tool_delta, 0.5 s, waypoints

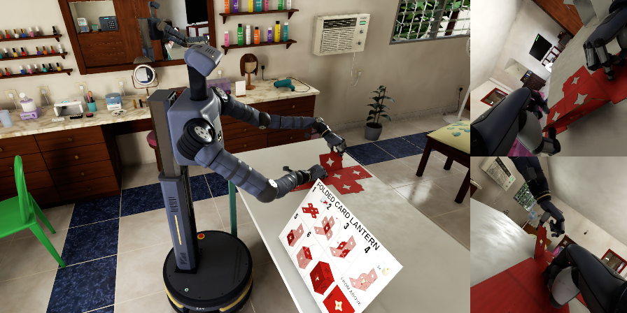R 421 906 1269, 52 78 35, 65 -63 43, 0, tips 21 44 80, 17 48 125, 6 44 74, -10 40 66, -22 39 59. L 541 843 1370, 39 88 -25, -34 39 85, 19, tips 17 -17 106, 18 -59 108, 6 -43 74, -10 -40 66, -22 -39 60. Base. Camera 917, -2 52 86, 100 3 0

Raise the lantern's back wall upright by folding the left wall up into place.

R500495506501501499500t500500500i501494498m500500500r500501500l500500501 L481499508502490505496t500498500i501506499m500500500r500500500l500500500 B500500500
